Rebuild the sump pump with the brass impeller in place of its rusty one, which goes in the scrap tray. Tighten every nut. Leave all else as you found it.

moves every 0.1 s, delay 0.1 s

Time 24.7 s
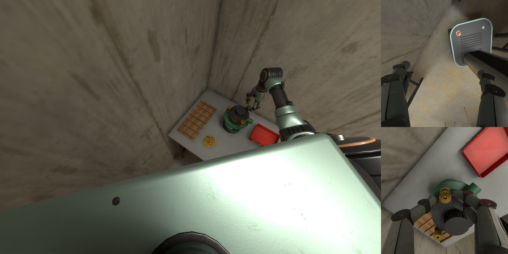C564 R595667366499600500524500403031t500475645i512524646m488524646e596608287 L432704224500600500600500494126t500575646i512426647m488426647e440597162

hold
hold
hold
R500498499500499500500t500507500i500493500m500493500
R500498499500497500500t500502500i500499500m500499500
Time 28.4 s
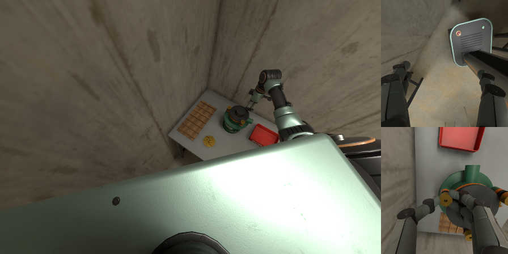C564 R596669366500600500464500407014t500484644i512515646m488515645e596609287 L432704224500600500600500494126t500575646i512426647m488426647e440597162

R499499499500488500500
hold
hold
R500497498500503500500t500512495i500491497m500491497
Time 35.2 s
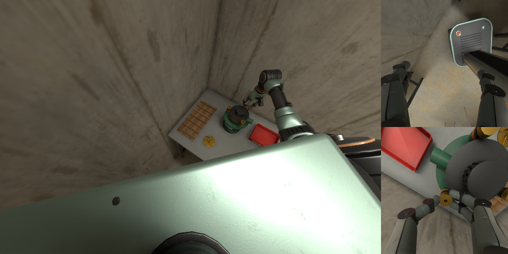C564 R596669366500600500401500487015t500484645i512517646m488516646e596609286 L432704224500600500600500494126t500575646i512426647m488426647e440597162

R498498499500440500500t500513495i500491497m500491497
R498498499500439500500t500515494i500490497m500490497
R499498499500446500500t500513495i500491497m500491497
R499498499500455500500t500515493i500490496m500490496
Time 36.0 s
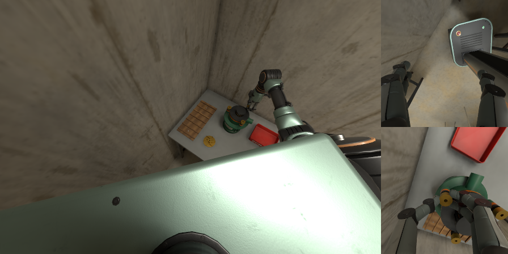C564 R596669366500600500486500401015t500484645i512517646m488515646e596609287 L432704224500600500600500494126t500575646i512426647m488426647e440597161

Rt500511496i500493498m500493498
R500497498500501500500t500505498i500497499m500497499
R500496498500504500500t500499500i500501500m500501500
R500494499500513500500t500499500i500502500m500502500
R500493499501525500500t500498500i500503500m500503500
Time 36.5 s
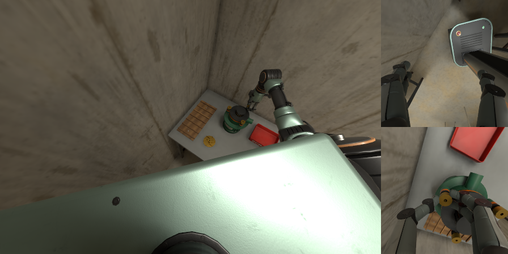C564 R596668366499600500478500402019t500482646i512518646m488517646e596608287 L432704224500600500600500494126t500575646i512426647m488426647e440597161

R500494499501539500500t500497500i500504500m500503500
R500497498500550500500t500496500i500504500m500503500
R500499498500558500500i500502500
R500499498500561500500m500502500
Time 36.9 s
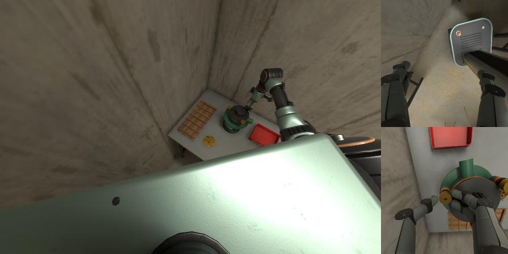C564 R596667366500600501423500436026t500478646i512522646m488520647e597608286 L432704224500600500600500494126t500575646i512426647m488426647e440597162

R500499498500560500500t500499500
R499499498500561500500t500499500m500501500
R499499498500561500500m500501500
R499499498500561500500i500501500
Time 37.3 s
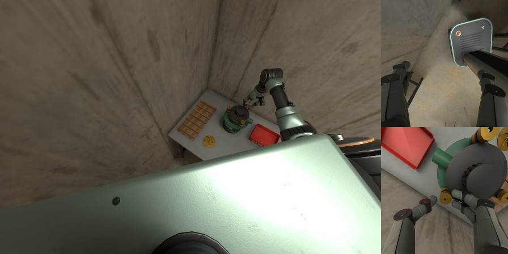C564 R596667366500600501401500515028t500477646i512522646m488522647e597608286 L432704224500600500600500494126t500575646i512426647m488426647e440597162

R499499499500560500500
R499499499500561500500
R499499499500561500500
R499499498500560500500
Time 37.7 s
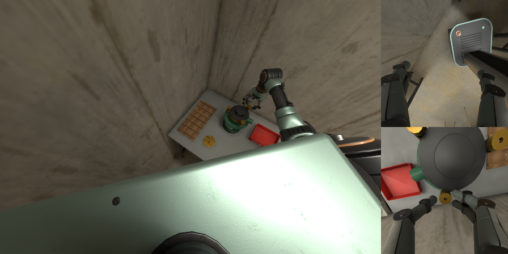C564 R596667366501600500446500584028t500477646i512523646m488522647e597608286 L432704224500600500600500494126t500575646i512426647m488426647e440597162

R498499499500561500500
R498499499500560500500
R499499499500560500500
R499499499500561500500
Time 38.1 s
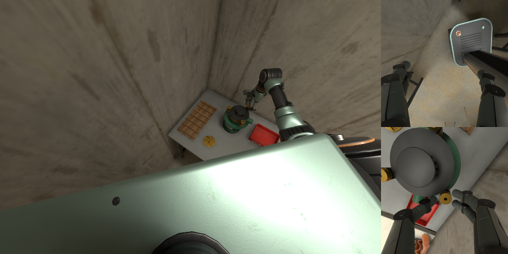C564 R596667365500600499528501596028t500477646i512523646m488522647e597609286 L432704224500600500600500494126t500575646i512426647m488426647e440597162

R499499500500560500500
R499499500500560500500
R499499500500560500500
R499498500500560499500
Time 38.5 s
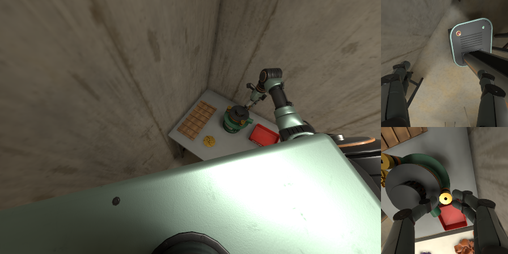C564 R595667366500600499585501552028t500477646i512523646m488522647e597608287 L432704224500600500600500494126t500575646i512426647m488426647e440597162

R499498500500561499500
R500499500501561500500
R500499501501561500500
R500500500500561500500
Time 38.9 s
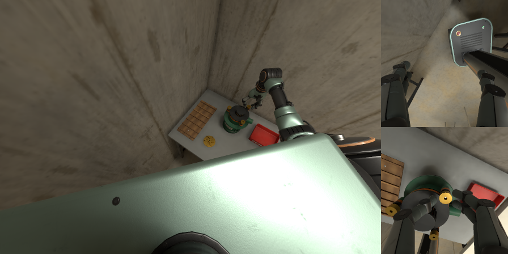C564 R595667366499600500595501470028t500477646i512523646m488522647e597608287 L432704224500600500600500494126t500575646i512426647m488426647e440597162

R500501500500560500500
R500503499500555500500
R500503499500547500500
R500503499500533500500
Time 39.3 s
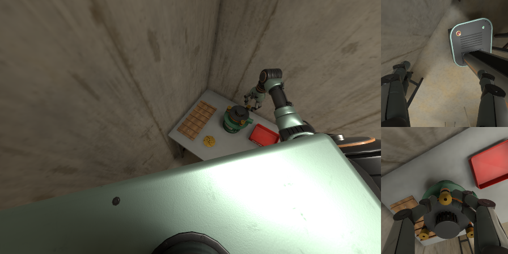C564 R595668366499600500538500407028t500477646i512523646m488522647e596609287 L432704224500600500600500494126t500575646i512426647m488426647e440597162

R500501500500516500500
R500499500500505500500
hold
hold
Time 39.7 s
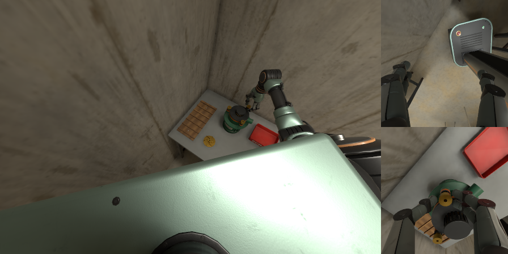C564 R596669366499600500524500403028t500477646i512523646m488522647e596609287 L432704224500600500600500494126t500575646i512426647m488426647e440597162

R499499499500499500500t500506500i500495500m500495500
R499499499500497500500
R499499499500495500500m500495500
R500499499500491500500t500501500i500495500m500495500
R500499499500481500500t500502499i500499500m500499500
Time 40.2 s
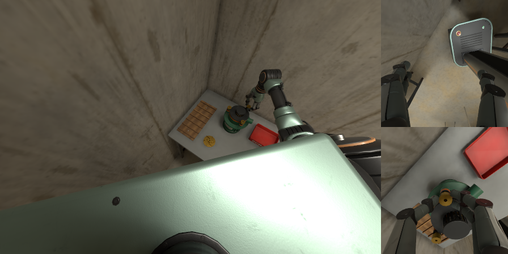C564 R595668366499600500528500404020t500481646i512519647m488518647e596609287 L432704224500600500600500494126t500575646i512426647m488426647e440597162

R499499499500470500500t500509497i500495498m500495498
R499499499500457500500t500515494i500491496m500491496
R499499498500447500500t500518492i500487495m500488495
R499498498501441500500t500516493
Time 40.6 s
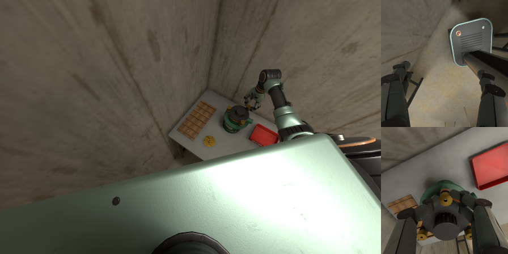C564 R595669366499600499570500429015t500484645i512517646m488516646e596609287 L432704224500600500600500494126t500575646i512426647m488426647e440597162

R499498498501440500500t500516493i500487496
R500498498500440500500
R500498498500440500500
R500498498500440500500
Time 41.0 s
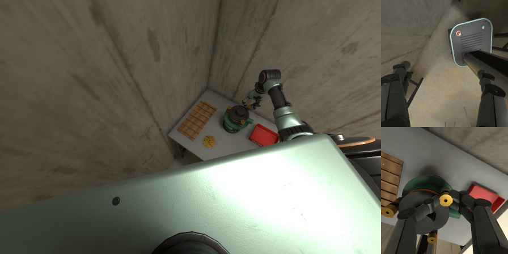C564 R595669366500600499600500504014t500484645i512516646m488515646e596609287 L432704224500600500600500494126t500575646i512426647m488426647e440597162

R500498498500440500500
R500498498500440500500
R500498499500439500500
R501498499500440500500
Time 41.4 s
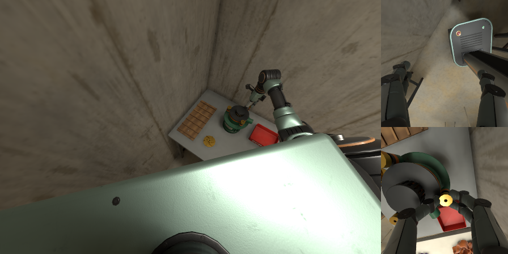C564 R595669365500600499563500577014t500484645i512517646m488515646e596609286 L432704224500600500600500494126t500575646i512426647m488426647e440597162

R500498499500439500500
R500498499500439501500
R500498500500440501500
R500498500500441500500
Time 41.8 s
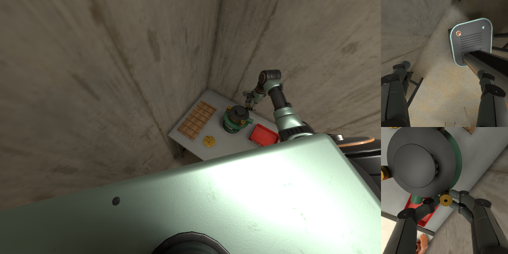C564 R596669365500600500493500600014t500484645i512516646m488515646e596609286 L432704224500600500600500494126t500575646i512426647m488426647e440597162

R500498500500440500500
R500498500500439500500
R499498500500440500500
R499498500500440500500
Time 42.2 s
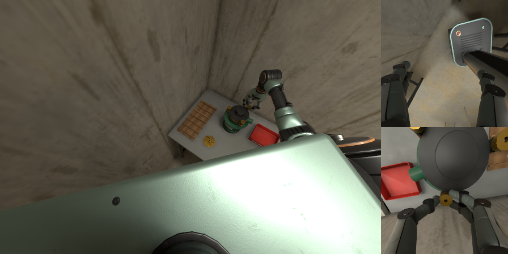C564 R596669366500600500415500553014t500484645i512516646m488515646e597609286 L432704224500600500600500494126t500575646i512426647m488426647e440597162

R499498500500441500500
R499498500500439500500
R499498499501440500500
R499498499501440500500
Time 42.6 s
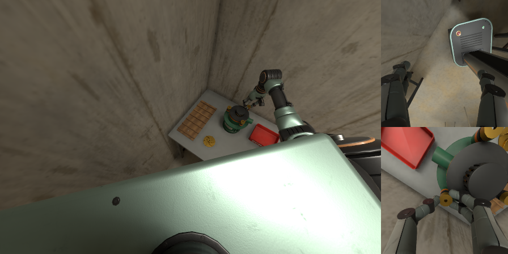C564 R596669366500600500402500482014t500484645i512516646m488515646e596609286 L432704224500600500600500494126t500575646i512426647m488426647e440597162

R498498499500440500500
R498498499500442500500
R498498499500448500500
R499498499500457500500
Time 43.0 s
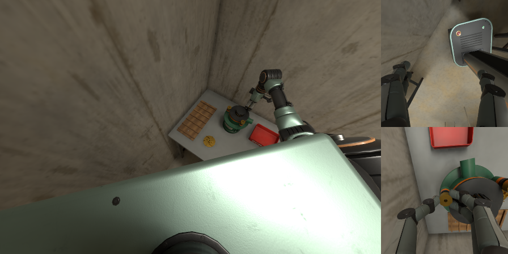C564 R596668366499600500456500410014t500484645i512516646m488515646e596609287 L432704224500600500600500494126t500575646i512426647m488426647e440597161

R499498498500473499500
hold
hold
hold
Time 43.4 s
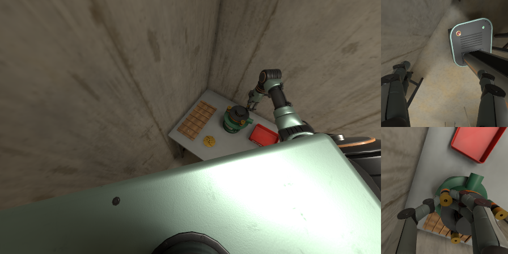C564 R596668366500600500486500401014t500484645i512516646m488515646e596609287 L432704224500600500600500494126t500575646i512426647m488426647e440597161

R500497498500503500500t500509497i500492497m500494498
R500495498500507500500t500502500i500499500m500499500
R500493499500518500500t500499500i500501500m500501500
R500493499501530500500t500498499i500503500m500503500
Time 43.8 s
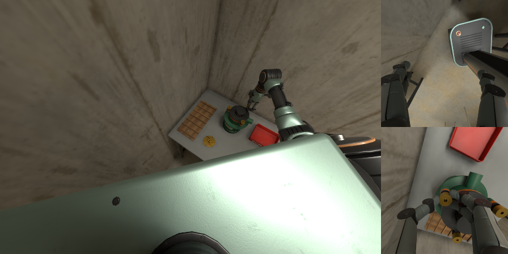C564 R596668366500600500480500402017t500483646i512517647m488516646e596609287 L432704224500600500600500494126t500575646i512426647m488426647e440597161

R500494498501544500500t500497499i500504500m500503500
R500497498500555500500t500497499m500503499
R500499498500559500500
R500500499500561500500t500498500i500502500m500502500
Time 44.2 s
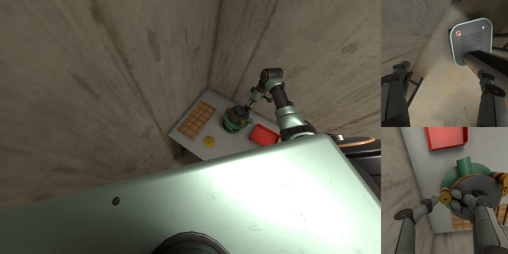C564 R596666366500600501418500443024t500479645i512521647m488520646e597608287 L432704224500600500600500494126t500575646i512426647m488426647e440597162

R500500498500560500500t500498501m500502501
R499499498500560500500
R499498498500561500500
R499499498500561500500t500499500m500501500
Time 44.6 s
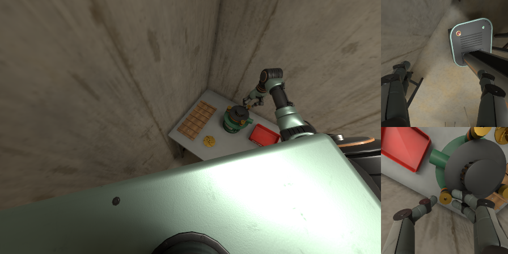C564 R596667366500600500401500513028t500477645i512522647m488522647e597608286 L432704224500600500600500494126t500575646i512426647m488426647e440597162

R499499498500561500500
R499499498500561500500
R499499499500561500500
R499499499500560500500
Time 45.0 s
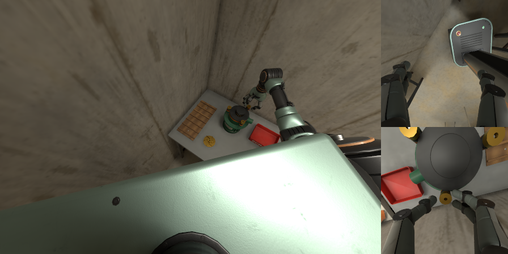C564 R596667365500600500444500583029t500476645i512522647m488522646e597608286 L432704224500600500600500494126t500575646i512426647m488426647e440597162

R498499499500561500500
R498499499500560500500
R499499500500560500500
R499499500500561499500
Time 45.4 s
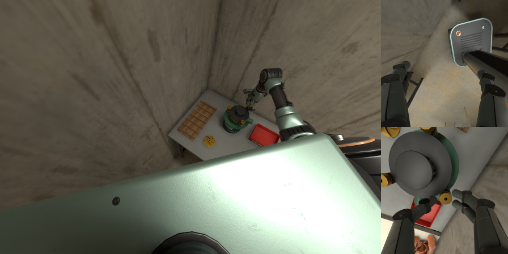C564 R596667365500600499536501593029t500476645i512522647m488523646e597608287 L432704224500600500600500494126t500575646i512426647m488426647e440597162

R499499500500560499500
R499499500501560500500
R499498500501561500500
R499498500500560500500
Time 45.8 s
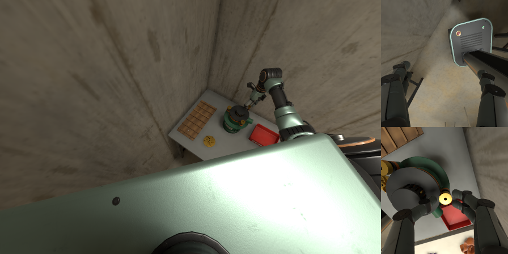C564 R595667366500600500594500535029t500476645i512522647m488523646e597608286 L432704224500600500600500494126t500575646i512426647m488426647e440597162

R499499500500560500500
R500499500500560500500
R500499500500561500500
R500500500500560500500
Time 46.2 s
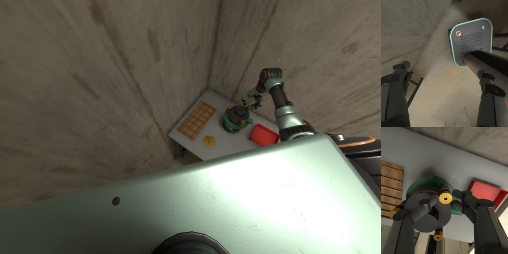C564 R595667366499600500588501452029t500476645i512522647m488523646e597608287 L432704224500600500600500494126t500575646i512426647m488426647e440597162

R500502500500559500500
R500503499500553500500
R500503499500542500500
R500502499500526499500
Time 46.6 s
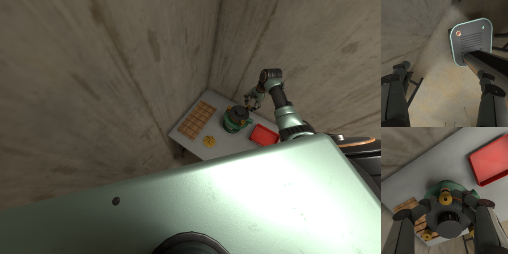C564 R595668366499600500534500406029t500476645i512522647m488523646e596609287 L432704224500600500600500494126t500575646i512426647m488426647e440597162

R500501499500511499500
R500499500500502500500
hold
hold
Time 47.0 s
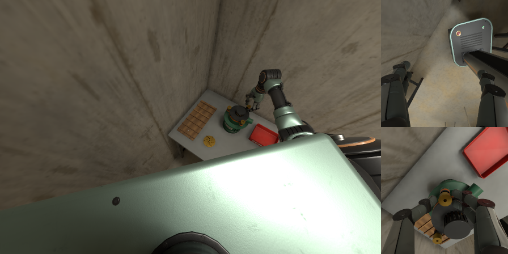C564 R596668366499600500524500403029t500476645i512522647m488523646e596609287 L432704224500600500600500494126t500575646i512426647m488426647e440597162

R500499499500499500500t500502500i500497500m500498500
R500499499500497500500t500505500i500495500m500495500
R499499499500495500500i500495500
R499498499500491500500t500505500i500495500m500495500
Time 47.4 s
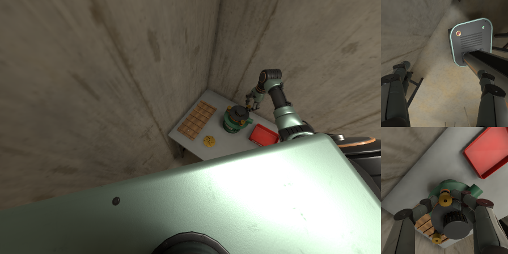C564 R596668366499600500528500404022t500480645i512519647m488519646e596609287 L432704224500600500600500494126t500575646i512426647m488426647e440597162

R499498499500481500500t500505500i500495500m500495500
R499499499500470500500t500503499i500497499m500498499
R499499499500456500500t500509496i500492497m500494498
R499499498501447500500t500515493i500487495m500490496
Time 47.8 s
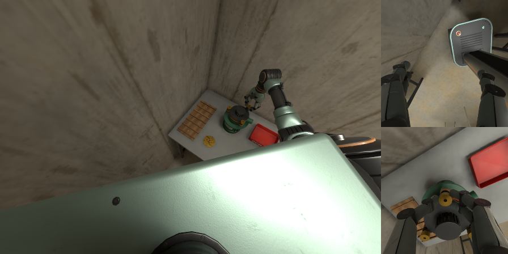C564 R595668366499600499556500417018t500482646i512517647m488516646e596609287 L432704224500600500600500494126t500575646i512426647m488426647e440597162

R499499498501442500500t500515493i500487495m500490496
R499498498500439500500t500516494i500486495m500489496
R499498498500440500500
R499498498500441500500
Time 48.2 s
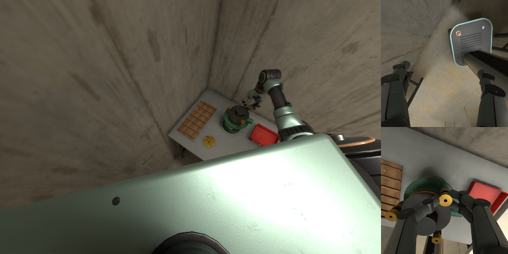C564 R595668366500600499600500494014t500484645i512516646m488515646e596609287 L432704224500600500600500494126t500575646i512426647m488426647e440597162

R500498498500440500500
R500498498500439500500
R500498498500440500500
R500498499500440500500
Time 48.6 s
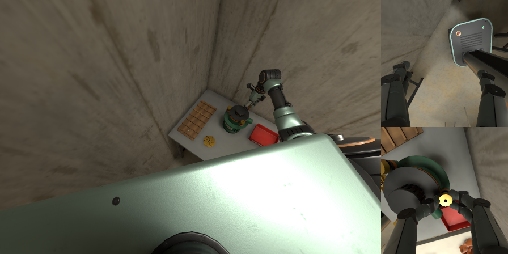C564 R595668366500600500578500563014t500484645i512516646m488515646e596609286 L432704224500600500600500494126t500575646i512426647m488426647e440597162

R500498499500440500500
R500498499500440500500
R500498499500439500500
R500498499500440500500
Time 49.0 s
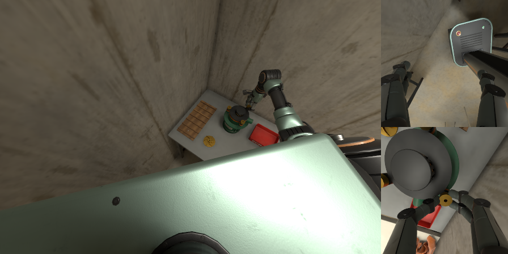C564 R596668365501600500495500600014t500484645i512516646m488515646e596609286 L432704224500600500600500494126t500575646i512426647m488426647e440597162

R500498499500439500500
R500498499500439500500
R500498500500440500500
R500498500500440500500
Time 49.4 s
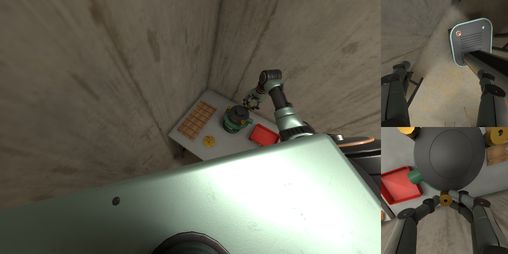C564 R596668366500600500422500562014t500484645i512516646m488515646e597609286 L432704224500600500600500494126t500575646i512426647m488426647e440597162

R499498500500439500500
R499498500500439500500
R499498500500440500500
R499498500500440500500
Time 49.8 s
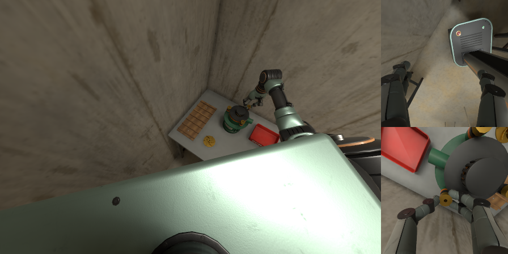C564 R596668366500600500400500493014t500484645i512516646m488515646e597609286 L432704224500600500600500494126t500575646i512426647m488426647e440597162

R499498499500440500500
R499498499500439500500
R499498499500440500500
R499498499500448500500
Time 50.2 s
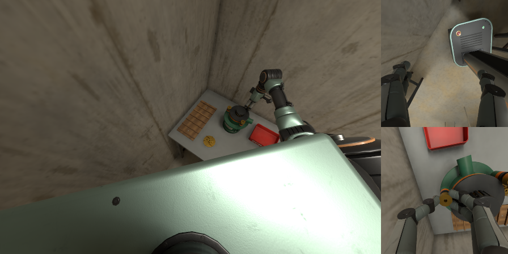C564 R596668366499600500448500415014t500484645i512516646m488515646e596608286 L432704224500600500600500494126t500575646i512426647m488426647e440597162

R499498499500457500500
R499498499501474500500
R499498499501489500500
hold
